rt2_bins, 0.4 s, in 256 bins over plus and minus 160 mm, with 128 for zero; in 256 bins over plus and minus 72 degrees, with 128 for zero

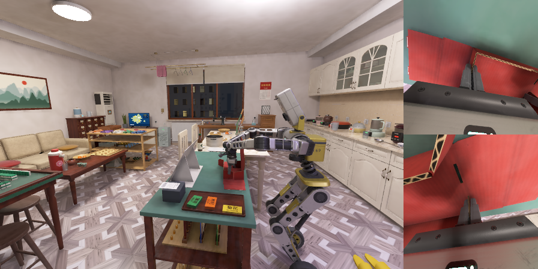R 484 -99 797, -34 -4 -94, 10 -99 0, 2. L 514 138 837, 11 2 -99, 19 -98 0, 2. Base. Camera 415 1352 1353, 24 -95 -18, -97 -24 -1

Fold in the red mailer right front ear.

0 128 128 128 128 128 128 255 129 144 134 128 128 80 167 128 128 128
